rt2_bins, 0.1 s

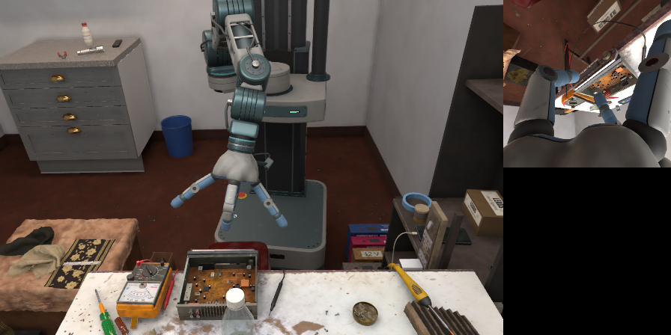R 692 -15 97, 42 -15 -89, 90 14 41, 45, tips 0 -32 157, 124 0 138, 0 32 157, -124 0 138. Camera 1348 179 652, -83 -17 -52, -17 98 -4

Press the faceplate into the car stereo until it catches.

0 118 127 134 128 125 128 184 128 128 128 128 128 128 128 128 128 128 128 128
